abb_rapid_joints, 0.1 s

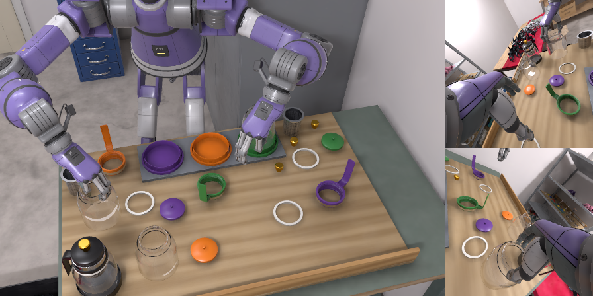R joints 102 36 -62 82 84 -71 -16, 609 -104 176, 0 -1 -100, 56 83 -1, 60, tips 15 9 124, 24 85 125, 6 84 125, -10 41 59. L joints 91 64 -37 100 86 -82 -6, 530 299 252, 0 0 -100, -82 58 0, 86, tips 15 4 124, 24 -97 125, 6 -97 125, -10 -40 66. Torso joints 399. Base. Camera 1328 248 1125, -67 -2 -74, -3 100 0
T_ROB_R: MoveAbsJ [102.5,36.3,-61.7,81.9,83.8,-70.6,-16.4], vmax, fine, tool0;
T_ROB_R: g_MoveTo 60.3;
T_ROB_R: Set_thumb [14.9,9.1,124.4];
T_ROB_R: Set_index [23.6,84.5,125.4];
T_ROB_R: Set_middle [5.9,84.4,125.1];
T_ROB_R: Set_ring [-10.0,40.6,59.2];
T_ROB_L: MoveAbsJ [90.6,64.3,-36.6,100.3,86.3,-82.2,-6.0], vmax, fine, tool0;
T_ROB_L: g_MoveTo 85.6;
T_ROB_L: Set_thumb [14.8,3.6,124.3];
T_ROB_L: Set_index [24.1,-97.0,125.3];
T_ROB_L: Set_middle [6.3,-97.1,125.1];
T_ROB_L: Set_ring [-9.8,-39.9,66.2];
Set_torso [399.4];
Set_base [0.0,0.0,0.0];

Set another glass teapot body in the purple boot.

T_ROB_R: MoveAbsJ [101.5,37.9,-60.6,91.8,85.8,-72.6,-14.8], vmax, fine, tool0;
T_ROB_R: g_MoveTo 45.5;
T_ROB_R: Set_thumb [16.1,31.5,121.6];
T_ROB_R: Set_index [22.6,72.7,124.6];
T_ROB_R: Set_middle [6.0,72.5,123.2];
T_ROB_R: Set_ring [-10.0,41.2,58.1];
T_ROB_L: g_MoveTo 85.8;
T_ROB_L: Set_thumb [14.8,4.0,124.2];
T_ROB_L: Set_index [24.0,-97.6,125.2];
T_ROB_L: Set_middle [6.3,-97.2,125.1];
T_ROB_L: Set_ring [-9.8,-39.9,65.4];
Set_base [-0.1,-0.1,0.0];
